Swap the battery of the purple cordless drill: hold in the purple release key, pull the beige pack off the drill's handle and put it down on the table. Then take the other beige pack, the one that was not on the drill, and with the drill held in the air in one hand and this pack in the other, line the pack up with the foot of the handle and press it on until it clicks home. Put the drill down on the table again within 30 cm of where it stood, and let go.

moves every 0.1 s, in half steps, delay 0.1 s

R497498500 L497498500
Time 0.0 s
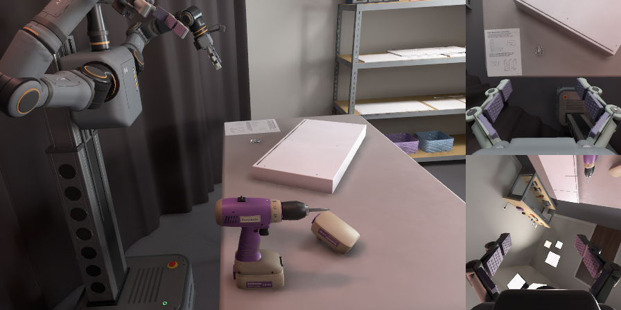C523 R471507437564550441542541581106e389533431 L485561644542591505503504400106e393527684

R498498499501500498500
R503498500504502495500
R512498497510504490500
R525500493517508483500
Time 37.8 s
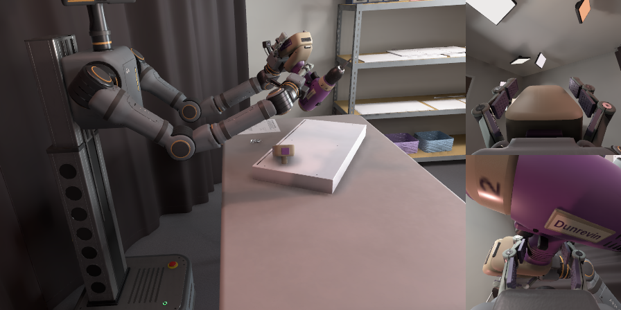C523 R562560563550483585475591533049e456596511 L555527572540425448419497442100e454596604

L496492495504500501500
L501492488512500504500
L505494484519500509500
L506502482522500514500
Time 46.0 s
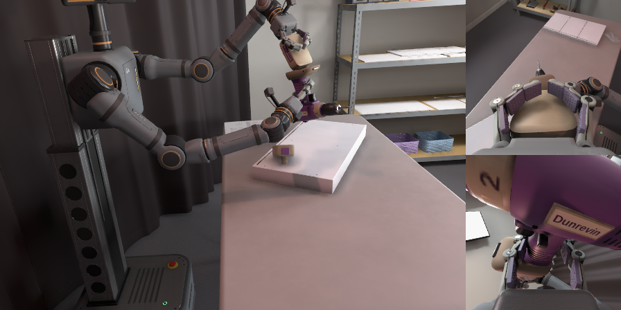C523 R561571561556462574451557566048e448604513 L559537557546559434416506446058e470556601

R494492501 L485478514
L480480520500500500460
R494490501500500497500 L476486522502502501460
L481492519502502501460
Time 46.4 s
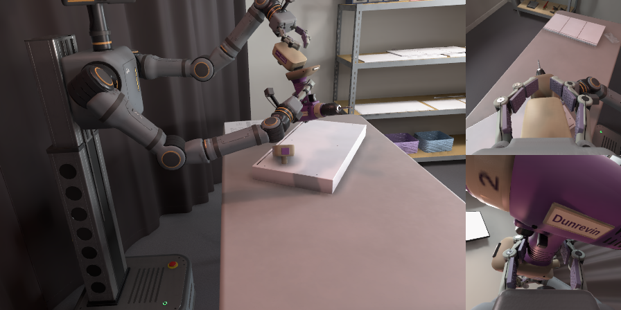C523 R561571561556462574451557566048e448604513 L558534558546559434416506446057e471555602

L487494511500500500460
L493496502500500500460
L494498501500500500460
L496496499500500500469
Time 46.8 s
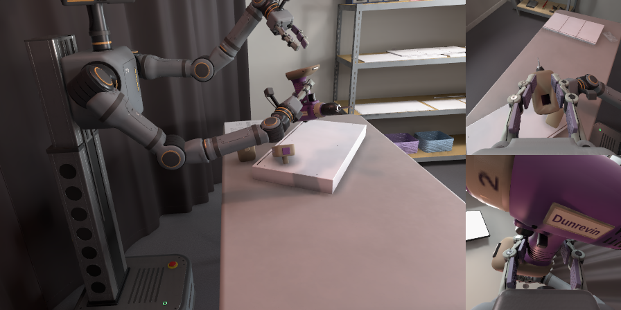C523 R561571561556462574451557566048e448604513 L556534561546560434416506447029e471556603

L494496501
hold
hold
hold
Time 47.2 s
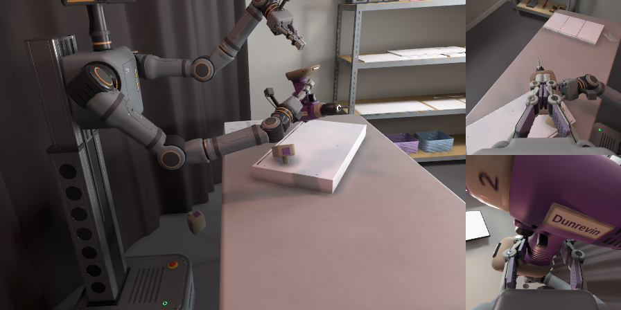C523 R561571561556462574451557566048e448604513 L556534561546560434416506447000e471555603

hold
hold
hold
hold
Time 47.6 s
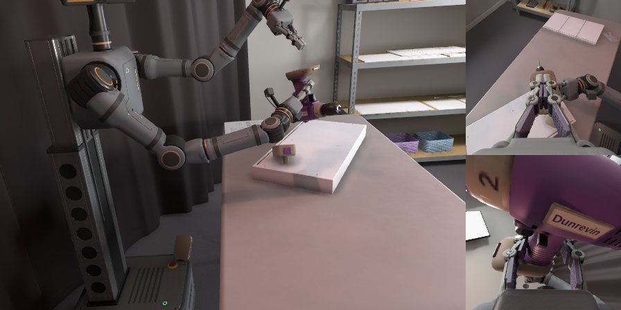C523 R561571561556462574451557566048e448604513 L556534561546560434416506447000e471555603

hold
hold
L493496500
hold
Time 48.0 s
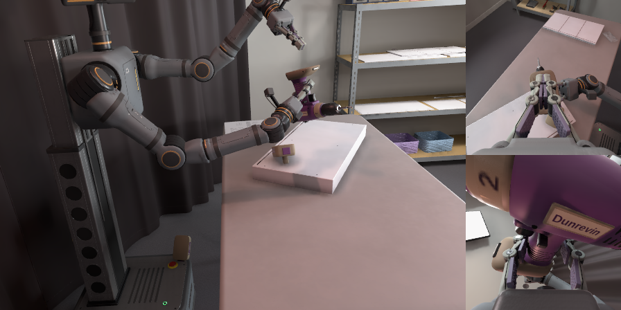C523 R561571561556462574451557566048e448604513 L556534561546560434416506447000e471555603

E507503
E527511
E557523
E591536
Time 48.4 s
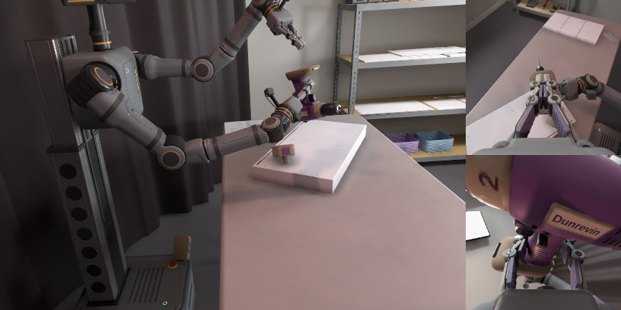C523 R561571561556462574451557566048e448604513 L556534561546560434416506447000e471556603

E622548
E644557
E656562
E655562
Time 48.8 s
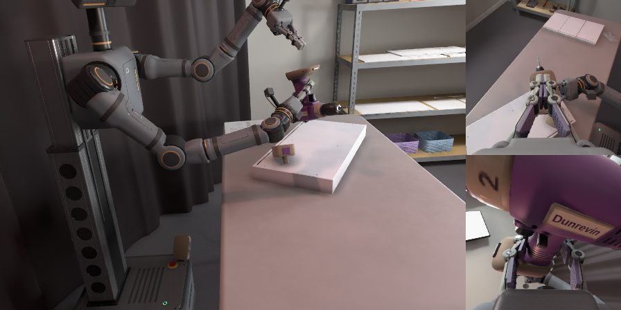C523 R561571561556462574451557566048e448604513 L556534561546560434416506447000e471556603

E643558
E621549
E589536
E553521
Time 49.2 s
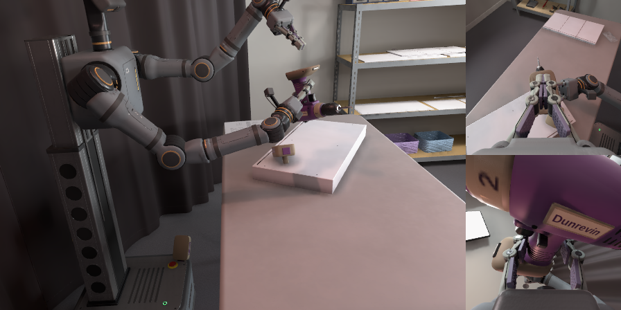C523 R561571561556462574451557566048e448604513 L556534561546560434416506447000e471556603

hold
hold
hold
hold
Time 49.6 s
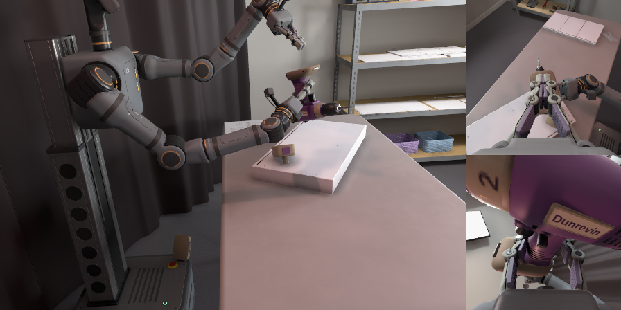C523 R561571561556462574451557566048e448604513 L556534561546560434416506447000e471556603

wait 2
L482492528500500500540
L471488558498500499540
L457494598498498499540
L449506622499498497540
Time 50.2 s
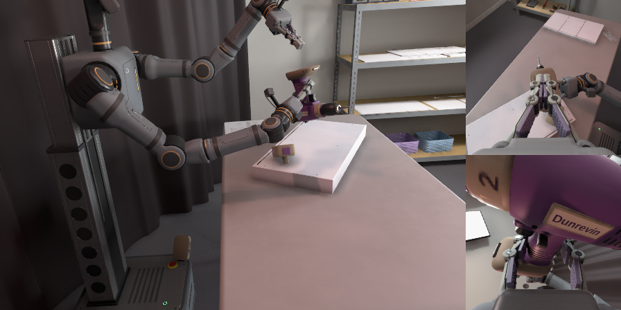C523 R561571561556462574451557566048e448604513 L555533564546560434416506447000e471557605

L442526637501496498540
L437542641503496497540
L428558634507496498540
L420566627511498497540
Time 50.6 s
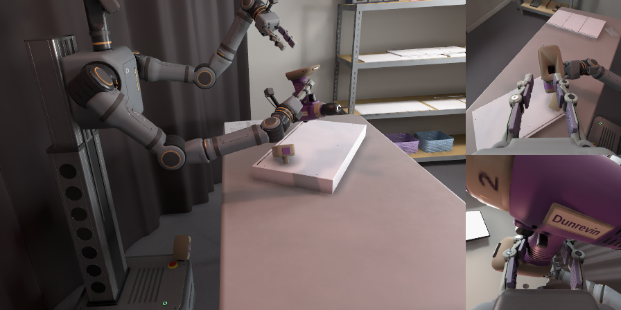C523 R561571561556462574451557566048e448604513 L547536585548558435417507444043e469567619

R496490501 L411574618517498499540
L402578613521498499534
L395580607530496499500
L394578606536492499500
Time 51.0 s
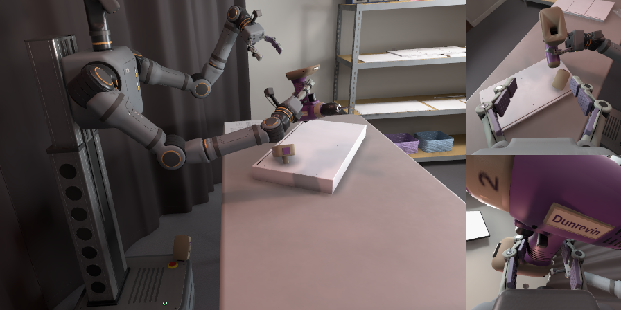C523 R561571561556462574451557566048e448604513 L534548605551562441419513443099e460580638

L394574604544488500500
L397570601551484500500
L409558592554482497500
L421544579552484496500
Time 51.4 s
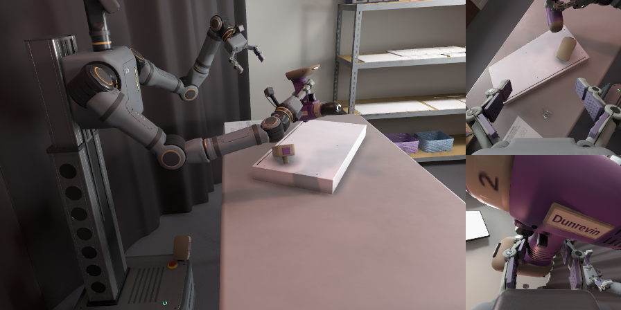C523 R561571561556462574451557566048e448604513 L518561622555572459423526442106e441585659

L436530561546486494500
L446522543539492496500
L463514524526496498500
hold
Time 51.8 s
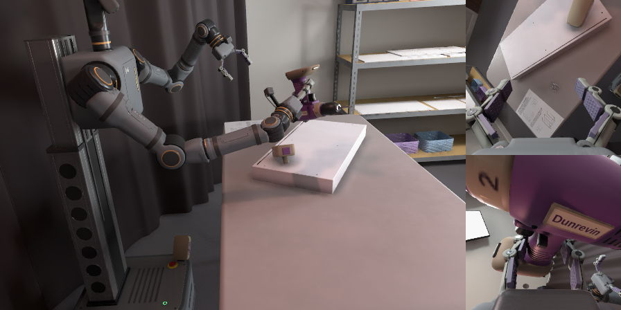C523 R561571561556462574451557566048e448604513 L507567634560578485429544445106e424578675

hold
hold
hold
L494496500
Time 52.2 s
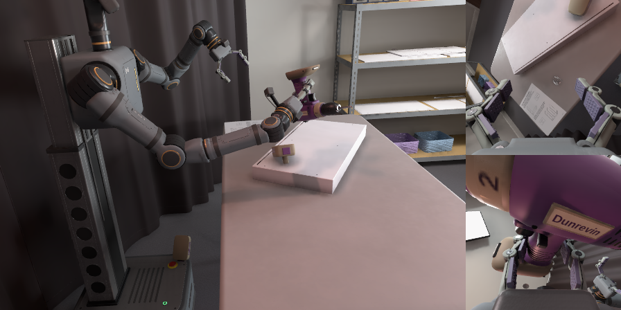C523 R561571561556462574451557566048e448604513 L505568635560579490429547448106e421576677

L489512496501500504500
L480542491500502513500
L465580484499504523500
L451612477498504531500
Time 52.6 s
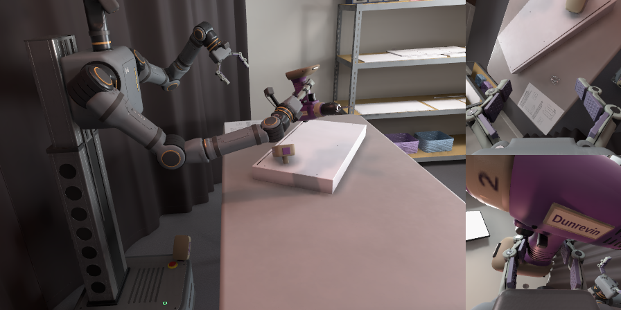C523 R561571561556462574451557566048e448604513 L504572634557581490427545448106e421577677

L435632472498504537500
L421640470499506542500
L411640471498506546500
L401636469498506546500
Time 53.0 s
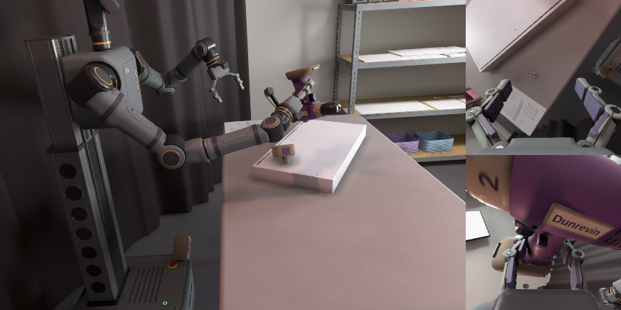C523 R561571561556462574451557566048e448604513 L495594630539591487418528450106e415584675

L392630471496506545500
L384624470496506545500
L377618470496508545500
L373614469494508544500
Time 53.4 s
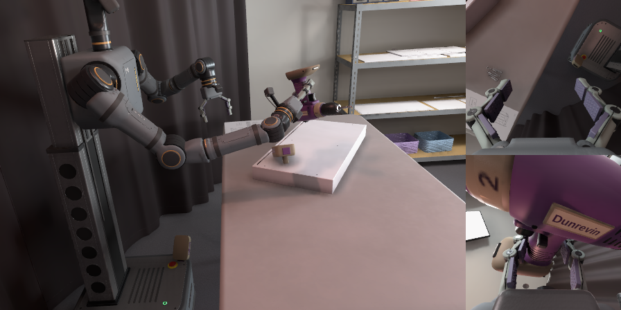C523 R561571561556462574451557566048e448604513 L478616625515598485412505452106e406591673

L371610468493508542500
L370608468491506539500
L371608468488508536500
L376612468487508532500
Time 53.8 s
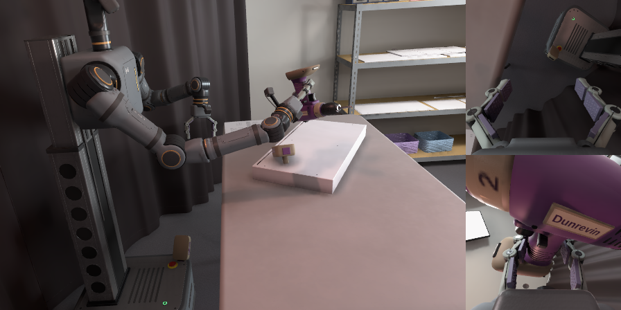C523 R561571561556462574451557566048e448604513 L458635620491598480412483456106e394599667

L388620469487510521500
L402630470488512511500
L425642478490516497500
L454652487495522484500
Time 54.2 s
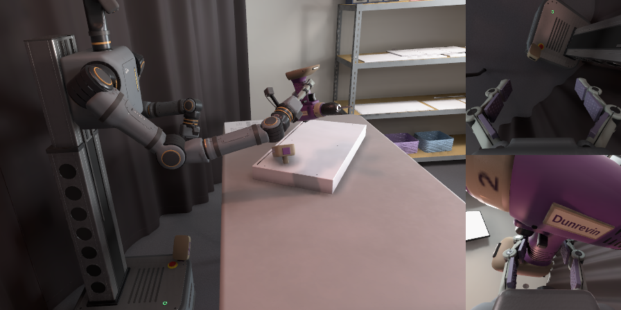C523 R561571561556462574451557566048e448604513 L440656615478594474412469463106e377605657

L476658496503530472500
L492662504512538464500
L494664504518546464500
L487664502521552467500
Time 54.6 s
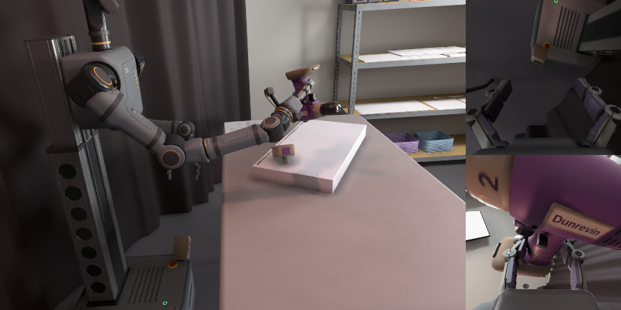C523 R561571561556462574451557566048e448604513 L436683614487597477404483479106e364611638

L478660491523554474500
L469654479521552480500
L469642467518542485500
L472626463511528491500
